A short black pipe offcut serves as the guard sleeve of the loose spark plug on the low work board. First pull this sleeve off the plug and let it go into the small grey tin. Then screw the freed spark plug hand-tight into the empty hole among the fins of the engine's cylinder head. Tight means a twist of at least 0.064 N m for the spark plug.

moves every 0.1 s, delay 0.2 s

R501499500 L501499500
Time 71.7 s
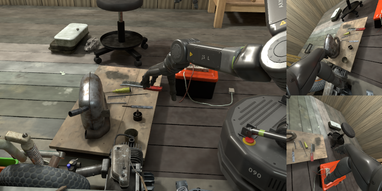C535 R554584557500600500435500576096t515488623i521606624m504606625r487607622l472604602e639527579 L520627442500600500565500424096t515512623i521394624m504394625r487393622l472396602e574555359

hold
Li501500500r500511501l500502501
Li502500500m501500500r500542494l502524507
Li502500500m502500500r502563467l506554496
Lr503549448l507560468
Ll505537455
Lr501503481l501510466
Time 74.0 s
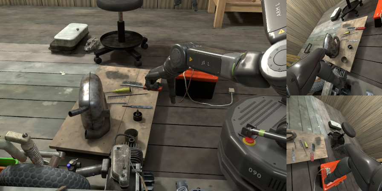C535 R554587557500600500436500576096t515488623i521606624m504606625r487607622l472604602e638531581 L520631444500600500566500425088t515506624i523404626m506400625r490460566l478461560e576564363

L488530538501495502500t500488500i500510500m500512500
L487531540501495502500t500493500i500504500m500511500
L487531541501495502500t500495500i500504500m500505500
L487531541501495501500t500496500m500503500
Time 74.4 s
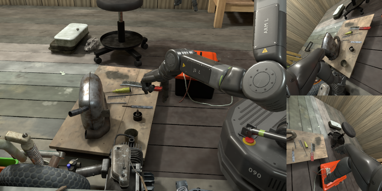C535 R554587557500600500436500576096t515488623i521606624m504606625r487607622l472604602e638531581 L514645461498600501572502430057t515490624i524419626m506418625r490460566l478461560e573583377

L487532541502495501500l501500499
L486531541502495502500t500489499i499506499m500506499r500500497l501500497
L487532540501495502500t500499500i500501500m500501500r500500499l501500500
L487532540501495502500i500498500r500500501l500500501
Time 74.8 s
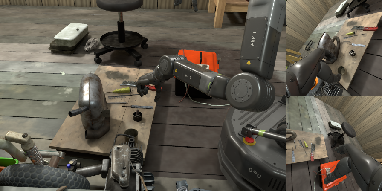C535 R554587557500600500436500576096t515488623i521606624m504606625r487607622l472604602e638531581 L509657475497600503576504435050t515486624i524421626m506421625r490460566l479461560e573597396

L487532540501495502500
L486533539501495502500
L487535538501495501500
L488536535501496501500e487504550
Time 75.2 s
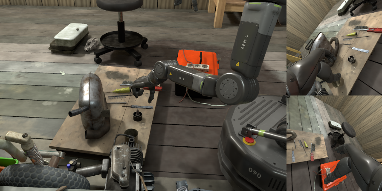C535 R554587557500600500436500576096t515488623i521606624m504606625r487607622l472604602e638531581 L504670492495600503580506440049t515485624i523421625m506421625r490460566l479461560e572605418

L489538531501496502500e485500549
L490539525501497502500
L495535516
L498526508
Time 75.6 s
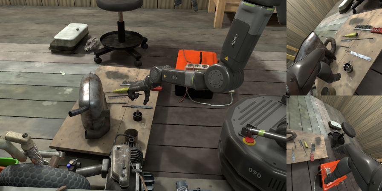C535 R554587557500600500436500576096t515488623i521606624m504606625r487607622l472604602e638531581 L498688507493600504583508445050t515486624i523420625m506421625r490460566l479461560e567606438

L500515502
hold
hold
hold
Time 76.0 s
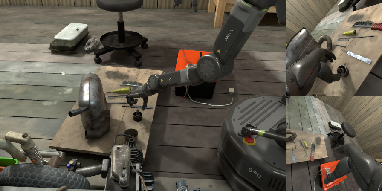C535 R554587557500600500436500576096t515488623i521606624m504606625r487607622l472604602e638531581 L498695510493600505583509445050t515486624i523420625m506421625r490460566l479461560e565604447

hold
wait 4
L501497499
hold
hold
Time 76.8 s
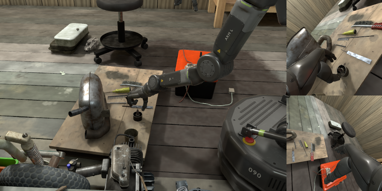C535 R554587557500600500436500576096t515488623i521606624m504606625r487607622l472604602e638531581 L498695509493600505583509446050t515486624i523420625m506421625r490460566l479461560e566604446

hold
L499503499t500496500i500503500m500503500
L500508498t500491500i500509500m500509500
L500511498t500488500i500512500m500512500
L501512498t500489500i500512500m501511500
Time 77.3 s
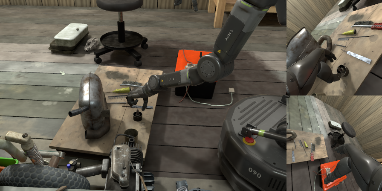C535 R554587557500600500436500576096t515488623i521606624m504606625r487607622l472604602e638531581 L498696509492600505583509446046t515484624i523422625m506423625r490460566l479461560e565604448

L500510499t500493499i500503499m500503499r500500499l500500499
L502509498t500501500i500502500m500502500l501500500
L502504499t500500499i500501500m500501500l501500500
Lt501488497i499507499m500507498r500500498l500500499
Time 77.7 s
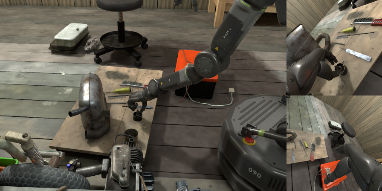C535 R554587557500600500436500576096t515488623i521606624m504606625r487607622l472604602e638531581 L498701508493600505583509445023t515472624i524433625m506434625r490460566l479461559e563602454

Lt500499500i500502500m500501500r500500501l499500500
L500498499t500498500i500502500m500502500r500500501
Lt501491498i500505499m500505499r500500498l500500498
Lt500502501i500499500m500498500r499500500l501500500
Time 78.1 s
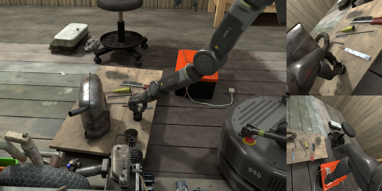C535 R554587557500600500436500576096t515488623i521606624m504606625r487607622l472604602e638531581 L498702509493600505583509446015t515468623i523437625m506437625r490460566l478461559e563602455

Lr500500501
Lm500496501
hold
L500497498
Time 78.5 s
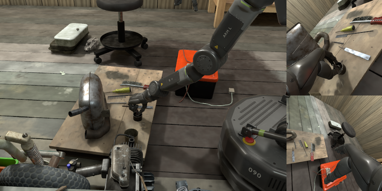C535 R554587557500600500436500576096t515488623i521606624m504606625r487607622l472604602e638531581 L498703509493600505583509446017t515469624i523437625m506436625r490460566l479461559e563602455

hold
L500497499
hold
hold
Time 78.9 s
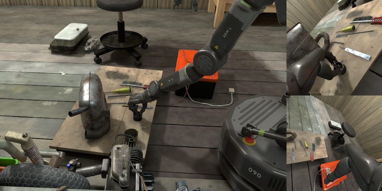C535 R554587557500600500436500576096t515488623i521606624m504606625r487607622l472604602e638531581 L498702508492600505583509446019t515470624i523436625m506436625r490460566l479461559e563602454

Lt500496500i500503500m500503500
Lt500495500i500504500m500504500
Lt500495500m500504500
Lt500496500i500504500m500504500
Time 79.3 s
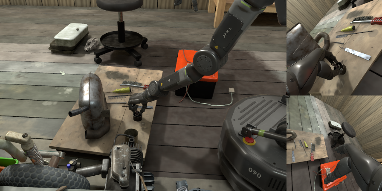C535 R554587557500600500436500576096t515488623i521606624m504606625r487607622l472604602e638531581 L498702508492600505583509446016t515469624i523438625m506437625r490460566l479461559e563602455

Lt500496500i500504500m500504500
Lt500496500i500504500m500505500
Lt500496500i500504500m500505500
Lt499500500i500501500m500501500
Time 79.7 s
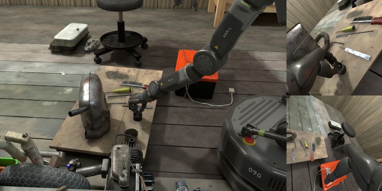C535 R554587557500600500436500576096t515488623i521606624m504606625r487607622l472604602e638531581 L498702508493600505583509446006t515464624i523442625m506443625r490460566l479461559e563602455

Lt500495498i500501499m500501499r500500499
Lt501490497i499503499m500502498r500500497l500500498
Lt501488495i499505498m500504497
L500496498t501490496r500500497l501500497
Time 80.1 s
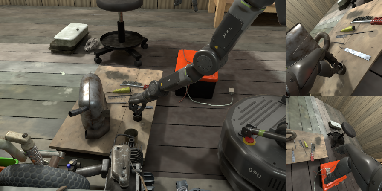C535 R554587557500600500436500576096t515488623i521606624m504606625r487607622l472604602e638531581 L498702508493600505583509446004t515462624i524443625m506444625r490460566l479461559e563602455

L501495498i499506498m499506498r500500497
L503496496r500500497l501499498
L505496497t501490497r500500497l500500498
L506498495m500504498r500500497l500500498
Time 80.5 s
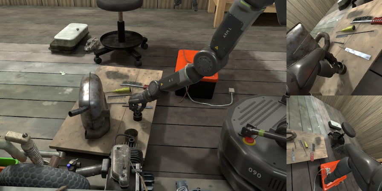C535 R554587557500600500436500576096t515488623i521606624m504606625r487607622l472604602e638531581 L498702508493600505583509446002t516461624i524444625m506445625r490460562l479461556e564603452

L507498494
L508498493r500499497l500499498
L509498493
L509498493
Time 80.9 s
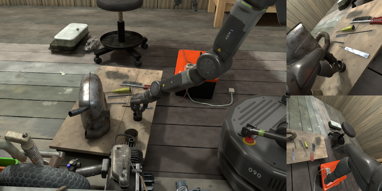C535 R554587557500600500436500576096t515488623i521606624m504606625r487607622l472604602e638531581 L501702506493600505583509446001t516461624i524444625m506445625r491460558l479460553e567604448

L509498493t500490497i499506498r499499499l500499499
L508498493
L506498495
L504499496r500498499l500499499
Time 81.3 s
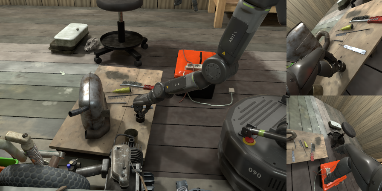C535 R554587557500600500436500576096t515488623i521606624m504606625r487607622l472604602e638531581 L504701503492600505583509446001t516461624i524444625m506445625r490459557l479459552e571606444

L503499498
hold
hold
L499498501
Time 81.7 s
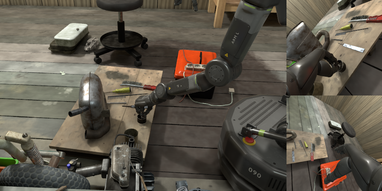C535 R554587557500600500436500576096t515488623i521606624m504606625r487607622l472604602e638531581 L506701502492600505583509446001t515460624i524444625m506445625r490457556l478458551e572606443

L497498503
L495498504
L495499503
L497499502
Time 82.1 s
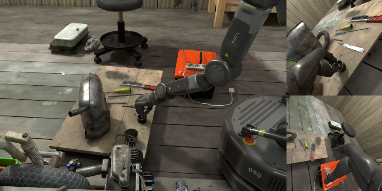C535 R554587557500600500436500576096t515488623i521606624m504606625r487607622l472604602e638531581 L505701503493600505583509446001t515460624i524444625m506445625r490457556l478458551e571606444

L498500501t501491497i498507498
hold
L500500500
hold
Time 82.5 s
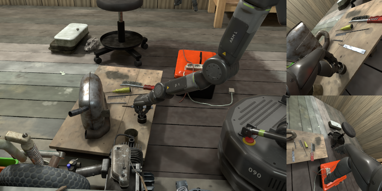C535 R554587557500600500436500576096t515488623i521606624m504606625r487607622l472604602e638531581 L504702504493600505583509446001t515461624i524444626m506445625r490457556l478458551e570605446

hold
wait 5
L500499500
Li498507497m500503499
hold
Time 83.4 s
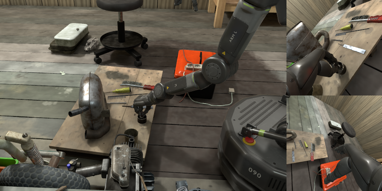C535 R554587557500600500436500576096t515488623i521606624m504606625r487607622l472604602e638531581 L504702504493600505583509446001t515461624i524444626m506445625r490457556l478458551e570605446

hold
Lt501494498i499505498m500502499
L501499500t500499500i500501500m500501500
Lt500501500i500499500m500499500
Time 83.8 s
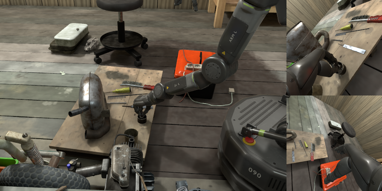C535 R554587557500600500436500576096t515488623i521606624m504606625r487607622l472604602e638531581 L504702504493600505583509446001t515461624i524444625m506445625r490457556l478458551e570605446

Lt500501500i500499500m500498500
Lt500502500i500498500m500497500
L500499499t500502500i500497500m500497500
Lt500507500i500493500m500492500r500501502l500501501
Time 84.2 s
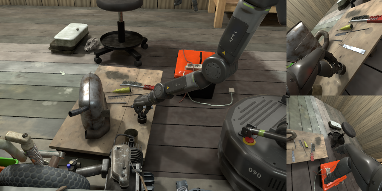C535 R554587557500600500436500576096t515488623i521606624m504606625r487607622l472604602e638531581 L504703504493600505583509446004t515462624i524443626m506444625r490457556l478458551e570605447

Lt500512500i500489500m500488500r500504504l501503503
Lt500516500i500485500m500484500r500501505l500502504
Lt500518500i500484500m500483501r500501503l500500505
Lt500517500i500484500m500484501r500499504l501501504
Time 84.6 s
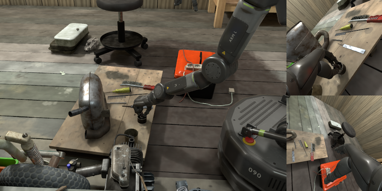C535 R554587557500600500436500576096t515488623i521606624m504606625r487607622l472604602e638531581 L504703504493600505583509446023t515472624i524433626m506433625r490459559l478460553e570605447

Lr500500504l501501504
hold
Lr500500502l500500502
Lr500500502
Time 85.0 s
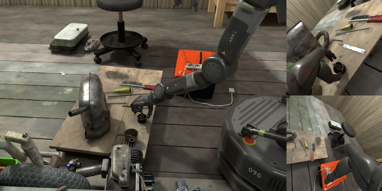C535 R554587557500600500436500576096t515488623i521606624m504606625r487607622l472604602e638531581 L504703504493600505583509446061t515491624i524415626m506415626r490459564l479461559e570605447

Lr500501501
Lr500501501
hold
hold
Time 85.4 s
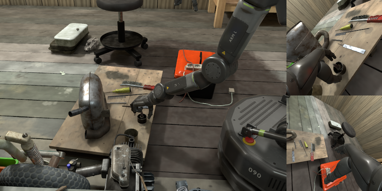C535 R554587557500600500436500576096t515488623i521606624m504606625r487607622l472604602e638531581 L504703504493600505583509446062t515492624i524415626m506415626r490460566l479461560e570605447

hold
hold
L499508501497500496500
L498517502495500492500
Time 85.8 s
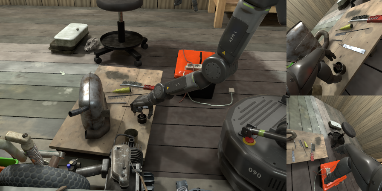C535 R554587557500600500436500576096t515488623i521606624m504606625r487607622l472604602e638531581 L504703504493600505583509446062t515492624i524415626m506415626r490460566l479461560e570605447

L497513502
L500504500499500497500
hold
hold
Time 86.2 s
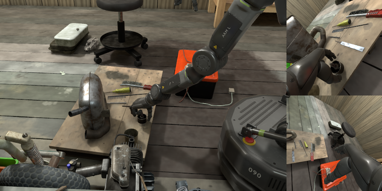C535 R554587558500600500436500576096t515488623i521606624m504606625r487607622l472604602e638531581 L503708504500600500584500445062t515492624i524415626m506415626r490460566l479461560e561601455

hold
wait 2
L500497499
hold
L500497499
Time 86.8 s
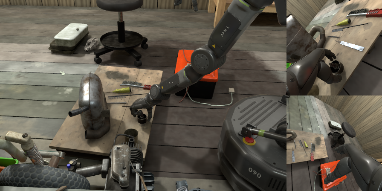C535 R554587557500600500436500576096t515488623i521606624m504606625r487607622l472604602e638531581 L504708504500600500584500445062t515492624i524415626m506415626r490460566l479461560e561601454

hold
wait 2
Lt500495500i500505500m501505500
hold
Lt500495500m500506500
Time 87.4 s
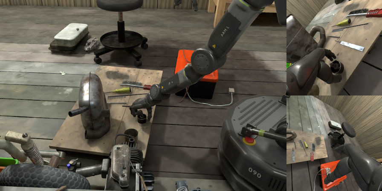C535 R554587557500600500436500576096t515488623i521606624m504606625r487607622l472604602e638531581 L503708504500600500584500445060t515491624i524416626m506416626r490460566l479461560e561601454

Lt500496500i500505500m500506500
Lt500496500i500505500m500506499
Lt500496500i500505500m500506499
Lt500496500i500506500m500506500
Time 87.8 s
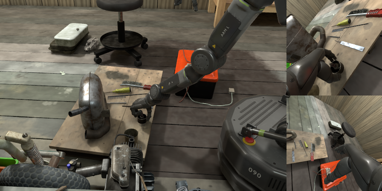C535 R554587557500600500436500576096t515488623i521606624m504606625r487607622l472604602e638531581 L503708504500600500584500445048t515485624i524422626m506423626r490460566l479461560e561601454

Lt500501500i500506500m499500500
Li500503500m500499500
Lt500493499i499502499m500503499r500500499l500500499
Lt501486498i499504499m500506498r500500497l501500497
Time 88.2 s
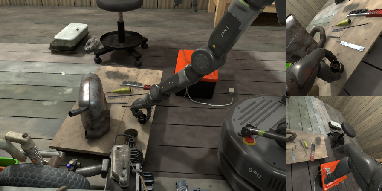C535 R554587557500600500436500576096t515488623i521606624m504606625r487607622l472604602e638531581 L503708504500600500584500445044t515485625i524427626m506426626r490460566l479461560e561601454

Lt501483498i499506499m500508498
L499495498i499507499r500500497l501499497
L499490498i499508498m500508498r500500497l501500497
L500482499t501485497r500500497l500500498
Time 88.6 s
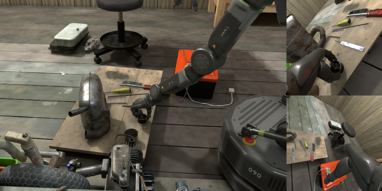C535 R554587557500600500436500576096t515488623i521606624m504606625r487607622l472604602e638531581 L503708504500600500584500445041t515483624i524427626m506427625r490460563l479461557e561601453

L502476501r500500497l500500498
L501468500
L500462499r500499497l500499498
L498464492500500500500
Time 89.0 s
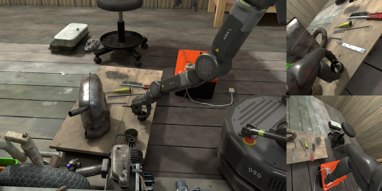C535 R554587557500600500436500576096t515488623i521606624m504606625r487607622l472604602e638531581 L503701504500600500584500445040t515483624i524427625m506427625r491460560l479460554e566605443

L493474478
L489487464r499499499l500499499
L486495458
L485500457
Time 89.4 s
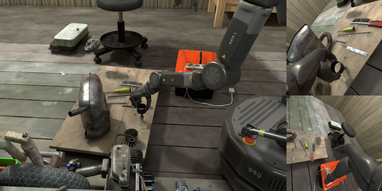C535 R554587557500600500436500576096t515488623i521606624m504606625r487607622l472604602e638531581 L502689498500600500584500445040t515483624i524427625m506427625r491459557l479460552e567605429

L485501457r500499499l500499499
L486501457
L487500461
L490500468
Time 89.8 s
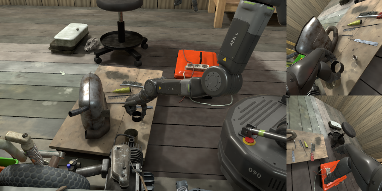C535 R554587557500600500436500576096t515488623i521606624m504606625r487607622l472604602e638531581 L495689479500600500584500445040t515483624i524427625m506427625r490458556l478458551e563602416

L492500474
R501499500 L494499482
hold
hold
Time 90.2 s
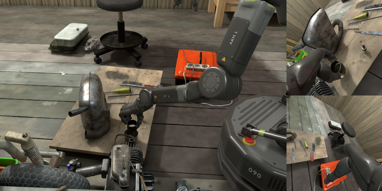C535 R554587557500600500436500576096t515488623i521606624m504606625r487607622l472604602e638531581 L491689469500600500584500445040t515483624i524427625m506427625r490458556l478458551e559599409

hold
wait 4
L501499501
hold
hold
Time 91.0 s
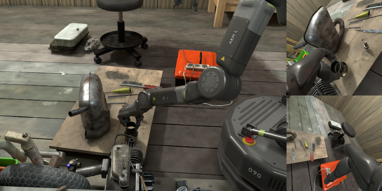C535 R554587557500600500436500576096t515488623i521606624m504606625r487607622l472604602e638531581 L491689468500600500584500445040t515483624i524427625m506427625r490458556l478458551e559599409

hold
L500507500
L500515500
L501520500
L501516500
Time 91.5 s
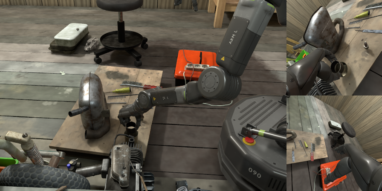C535 R554587557500600500436500576096t515488623i521606624m504606625r487607622l472604602e638531581 L491692468500600500584500445040t515483624i524427625m506427625r490458556l478458551e558599412

L501509500
L500502500
L500499500
hold
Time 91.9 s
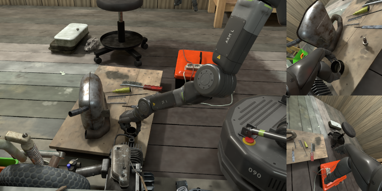C535 R554587557500600500436500576096t515488623i521606624m504606625r487607622l472604602e638531581 L491698468500600500584500445040t515483624i524427625m506427625r490458556l478458551e557600415

hold
Lt500492499i500504500m500504499
Lt499500500i500501500m500501500
Lt500501500i500499500m500499500
Lt500501500i500498500m500498500
